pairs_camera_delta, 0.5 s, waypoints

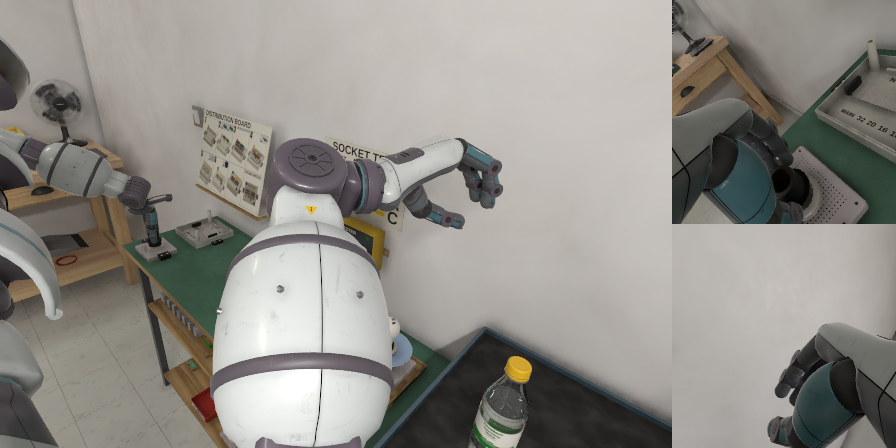R 186 -26 535, 69 50 53, 65 -74 -14, 25, tips 22 35 153, 30 80 155, 6 81 155. L -694 41 1418, -2 89 46, 45 42 -79, 45, tips 21 -25 153, 34 -90 155, 9 -90 154. Base. Camera 772, 4 -89 -45

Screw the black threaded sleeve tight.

R: position x=+0 y=+0 z=+0 grip=-1 thumb thumb_x=+0 thumb_y=+0 thumb_z=-1 index index_x=+0 index_y=+0 index_z=+0 middle middle_x=+0 middle_y=+0 middle_z=+0 | L: position x=+0 y=+2 z=+1 rotation rx=+1.9 ry=-52.7 rz=-25.8 grip=-10 thumb thumb_x=+0 thumb_y=-5 thumb_z=+0 index index_x=+0 index_y=+5 index_z=+0 middle middle_x=+0 middle_y=+4 middle_z=+0 | base forward=+0 left=+0 turn_left=+0.0
